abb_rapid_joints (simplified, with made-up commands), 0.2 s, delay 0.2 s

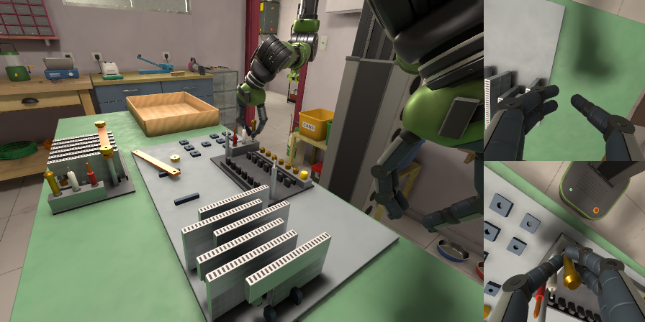R joints -32 -7 101 -35 -88 -99, 403 -85 87, -5 5 -100, -64 76 8, 0, tips 0 -8 145, 12 9 147, -12 8 147. L joints 16 14 90 -40 -97 -104, 523 418 179, 0 0 -100, -16 99 0, 16, tips 0 17 145, 12 -16 146, -12 -16 146. Torso joints 824. Base. Camera 804 479 348, -48 -74 -47, -85 53 2
T_ROB_R: MoveAbsJ [-31.7,-6.8,100.9,-35.3,-88.4,-99.4], v10, fine, tool0;
T_ROB_R: g_MoveTo 0.0;
T_ROB_R: Set_thumb [0.0,-8.5,144.9];
T_ROB_R: Set_index [11.5,9.2,146.5];
T_ROB_R: Set_middle [-11.5,8.2,146.6];
T_ROB_L: MoveAbsJ [15.6,14.3,90.5,-40.3,-97.4,-104.2], v10, fine, tool0;
T_ROB_L: g_MoveTo 16.0;
T_ROB_L: Set_thumb [0.0,17.4,145.4];
T_ROB_L: Set_index [11.5,-15.7,146.5];
T_ROB_L: Set_middle [-11.5,-15.7,146.5];
Set_torso [823.5];
Set_base [0.0,0.0,0.0];

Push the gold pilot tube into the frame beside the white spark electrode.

T_ROB_R: MoveAbsJ [-31.5,-6.8,99.1,-35.3,-87.0,-98.6], v40, fine, tool0;
T_ROB_R: Set_thumb [0.0,-1.8,142.2];
T_ROB_R: Set_index [11.5,2.5,143.7];
T_ROB_R: Set_middle [-11.5,2.7,144.5];
T_ROB_L: g_MoveTo 16.2;
T_ROB_L: Set_thumb [0.0,17.1,145.6];
T_ROB_L: Set_index [11.5,-16.1,146.6];
T_ROB_L: Set_middle [-11.5,-16.1,146.6];
